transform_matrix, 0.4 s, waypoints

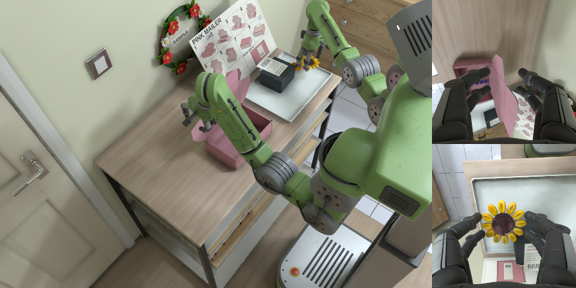R 524 -456 107, 1 0 -100, 1 100 0, 73, tips 18 -46 147, 18 43 147, -18 44 146, -18 -45 146. L 597 153 282, 40 -9 -91, 91 1 41, 48, tips 19 32 147, 18 -32 147, -18 -32 146, -18 32 147. Base. Camera -13 676 1265, 41 -40 -82, -77 -64 -8
right matrix: -1.000 0.010 0.007 0.524 0.010 1.000 0.005 -0.456 -0.007 0.005 -1.000 0.107; gripper: 0.073; thumb: 0.018 -0.046 0.147; index: 0.018 0.043 0.147; middle: -0.018 0.044 0.146; ring: -0.018 -0.045 0.146
left matrix: 0.030 0.914 0.404 0.597 0.996 0.007 -0.089 0.153 -0.084 0.406 -0.910 0.282; gripper: 0.048; thumb: 0.019 0.032 0.147; index: 0.018 -0.032 0.147; middle: -0.018 -0.032 0.146; ring: -0.018 0.032 0.147
base: 0.000 0.000 0.000

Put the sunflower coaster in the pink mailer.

right matrix: -0.978 0.209 0.002 0.531 0.209 0.978 0.006 -0.310 0.000 0.006 -1.000 0.112; gripper: 0.058; thumb: 0.018 -0.042 0.147; index: 0.018 0.035 0.147; middle: -0.018 0.035 0.146; ring: -0.018 -0.032 0.146
left matrix: 0.030 0.914 0.405 0.597 0.996 0.007 -0.089 0.153 -0.084 0.406 -0.910 0.282; ring: -0.018 0.031 0.147
